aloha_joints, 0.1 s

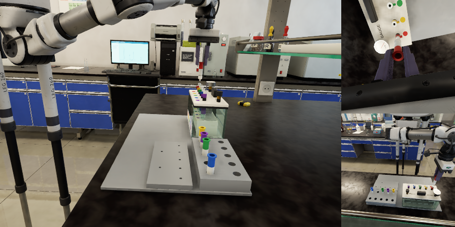R joints 5 110 -86 78 110 -98 -32, 699 342 253, 0 0 -100, -95 -31 0, 20. Torso joints 659. Base. Camera 845 -494 302, -29 91 -30, 95 31 4
[0.087, 1.925, -1.501, 1.367, 1.912, -1.705, -0.565, 0.18, 0.659, 0.000, 0.000, 0.000]

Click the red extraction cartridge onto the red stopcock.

[0.088, 1.923, -1.502, 1.371, 1.910, -1.702, -0.563, 0.00, 0.659, 0.000, 0.000, 0.000]
